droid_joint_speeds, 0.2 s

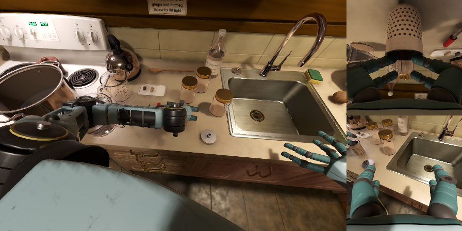R joints -35 57 27 126 99 -43 47, 450 -270 163, 63 62 -47, 71 -71 0, 112, tips 19 -66 131, 19 66 131, -19 66 131, -19 -66 131. L joints 36 45 -67 130 6 -93 -8, 459 155 81, 69 14 -71, -20 98 0, 24, tips 19 20 109, 19 -20 108, -19 -20 109, -19 20 109. Torso joints 805. Base. Head 27 56. Camera 115 31 577, 49 25 -83, 45 -89 0

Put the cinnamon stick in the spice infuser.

[0.00, 0.00, 0.00, 0.00, 0.00, 0.00, 0.00, 0.00, 0.000, 0.000, 0.000, 0.000, 0.000, 0.000, 0.000, 0.000, 0.000, 0.000, 0.000, 0.000, 0.02, 0.03, 0.03, 0.02, 0.05, -0.01, -0.02, 0.78, 0.000, 0.000, 0.000, 0.000, 0.000, 0.000, 0.000, 0.000, 0.000, 0.000, 0.000, 0.000, 0.000, 0.000, 0.000, 0.00, 0.00, 0.00]
